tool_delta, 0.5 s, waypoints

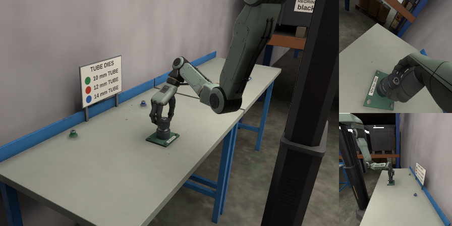R 6 588 1233, 0 100 -1, -70 0 -72, 50, tips 20 20 149, 31 89 150, 8 89 150, -13 52 68. Camera 684, 2 41 91, 100 -6 0

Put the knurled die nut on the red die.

R500500503500500504485t501519497i500490499m500491498r500500500
